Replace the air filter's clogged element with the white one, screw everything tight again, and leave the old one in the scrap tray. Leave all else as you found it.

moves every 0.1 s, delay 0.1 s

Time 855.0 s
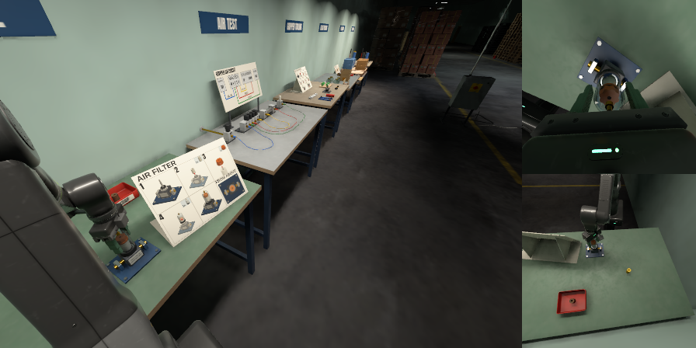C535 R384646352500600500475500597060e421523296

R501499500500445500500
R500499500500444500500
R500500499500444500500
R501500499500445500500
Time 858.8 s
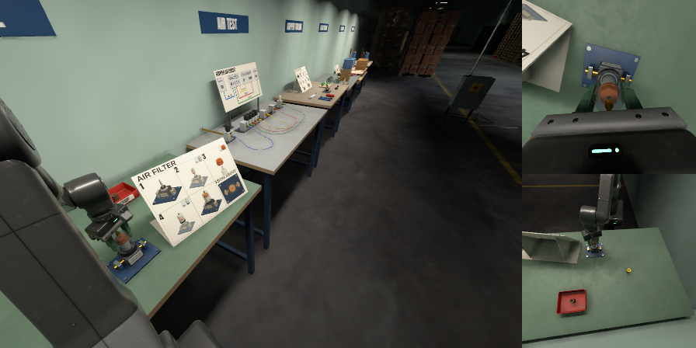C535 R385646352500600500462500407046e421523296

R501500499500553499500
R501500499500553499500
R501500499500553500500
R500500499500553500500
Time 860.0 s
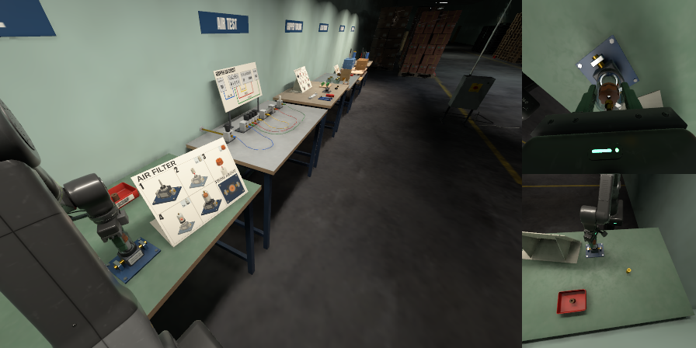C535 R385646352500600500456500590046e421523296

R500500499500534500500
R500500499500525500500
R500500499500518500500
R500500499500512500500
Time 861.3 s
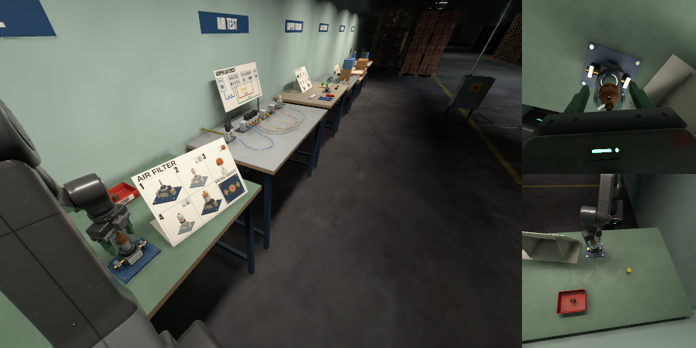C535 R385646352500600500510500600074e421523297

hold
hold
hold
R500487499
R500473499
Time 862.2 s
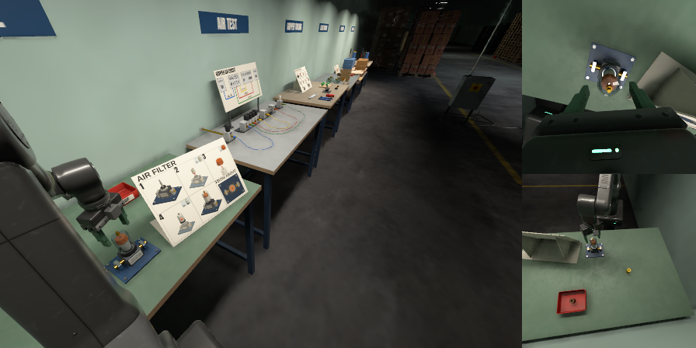C535 R385629352497600502512499599074e432517287

R508472496507508521500
R508477496508510524500
R509479496508510525500
R509480496507509526500
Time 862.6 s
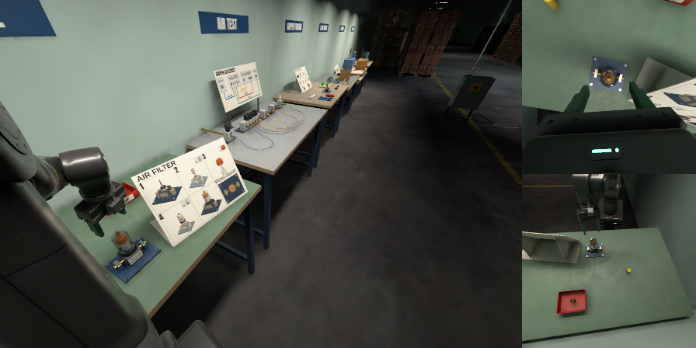C535 R387619351471595513524494597075e445513276

R508480496506508524500
R507482496504507522500
R506487497503505517500
R504491499502503511500
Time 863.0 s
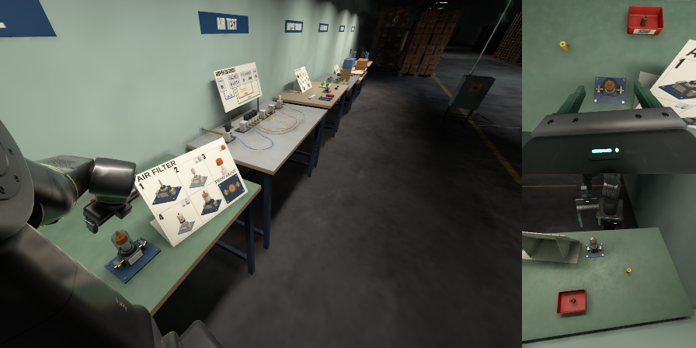C535 R391609349440575527539498592090e457511263

R501495499
hold
R499500499500500500500
hold
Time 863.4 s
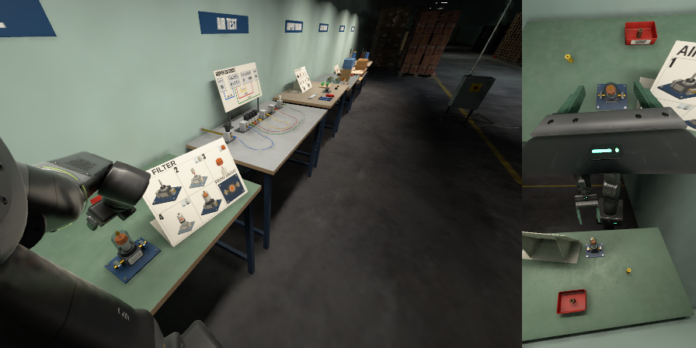C535 R392608349435571529540500592090e458512261

hold
R500500500
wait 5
R499501500
hold
R500500500
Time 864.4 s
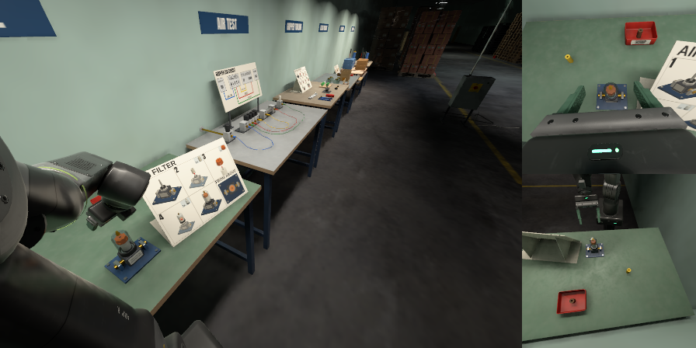C535 R391608349435571529540500591090e458511262

hold
hold
hold
hold
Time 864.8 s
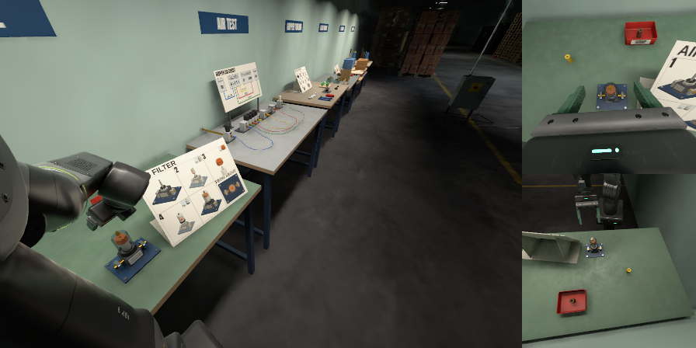C535 R392608349435571529540500591090e458511261

hold
hold
hold
hold
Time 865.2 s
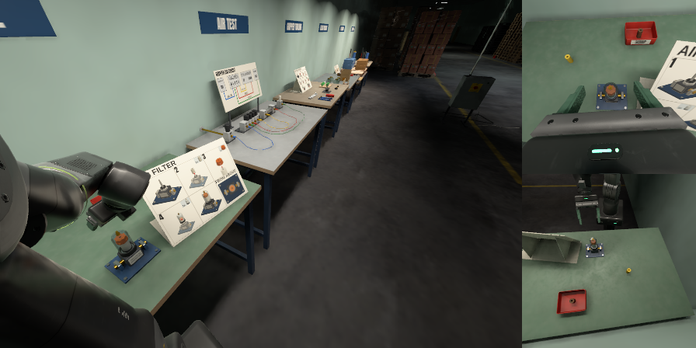C535 R392608349435571529540500591090e458511261

done
